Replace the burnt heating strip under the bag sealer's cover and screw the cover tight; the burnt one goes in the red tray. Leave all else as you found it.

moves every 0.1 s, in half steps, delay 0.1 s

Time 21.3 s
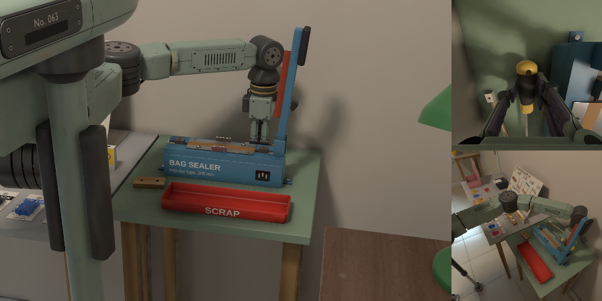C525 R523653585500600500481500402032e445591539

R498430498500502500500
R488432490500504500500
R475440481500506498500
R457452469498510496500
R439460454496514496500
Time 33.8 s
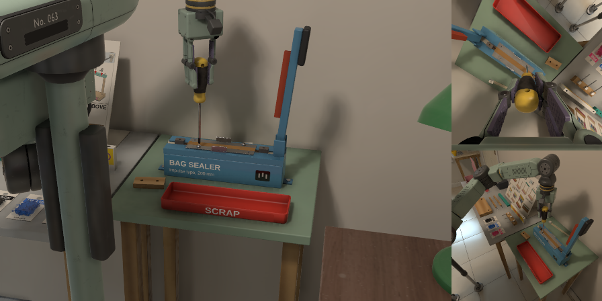C525 R486604565501600501403501477030e406569531

R496498500500614500500e496498498
R498500500500608500500e500494498
R498498500500568502500
hold
R500500500500504500500
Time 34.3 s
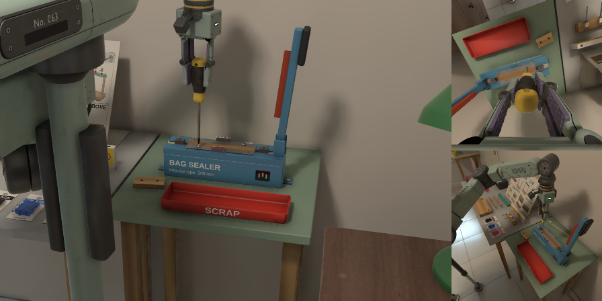C525 R485604565500600500412500547030e406569531

hold
hold
hold
R500502502
R500510502
R500516500500492500500
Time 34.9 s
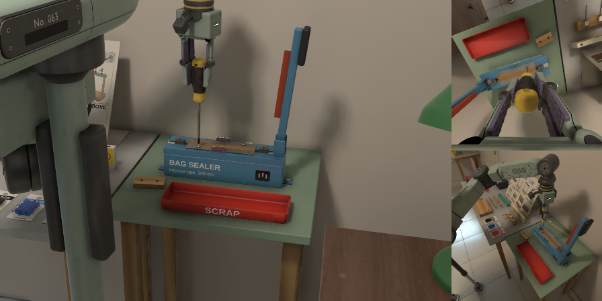C525 R485605565501600500412501548030e405570531

R502512500502452500500
R504506500502408500500
R504506500500386500500
R504506502500386498500
R504506502500384498500e499466484
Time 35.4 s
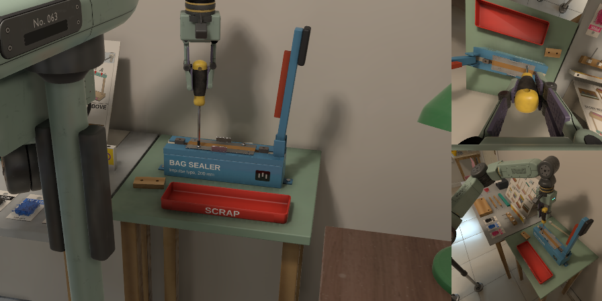C525 R486606565500600501404500472030e405565529

R504506502500384500500
R504506502500380500500e502490496
R502506504500382498500
R502506504500386498500e500506504
R502506504500384498500e500508504
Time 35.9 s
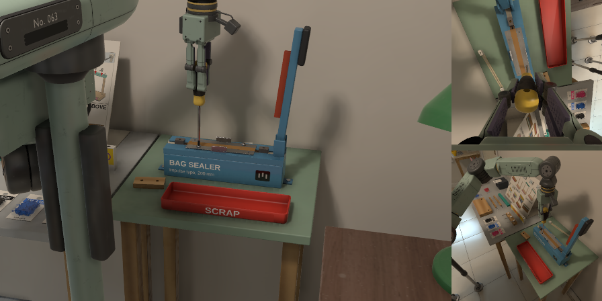C525 R486606566499600501479500402030e407560528

R502506504500384500500e502504502
R500506504500386498500e498506502
R498506502502382498500
R498506504502382498500e496504500
R498506504500384500500
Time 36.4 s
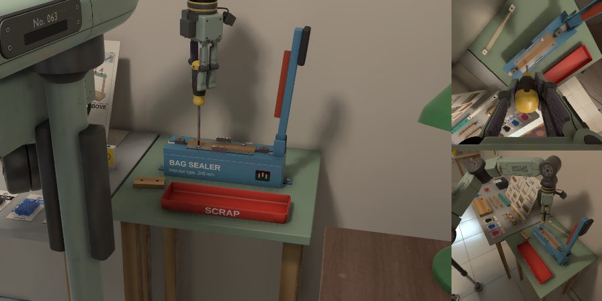C525 R486606566499600500577501436030e407560527

R498506504500384500500e496510504
R496506500502382498500
R496506500502384498500e492504500
R496506500500380500500e492506500
R498506500500384500500e494500498
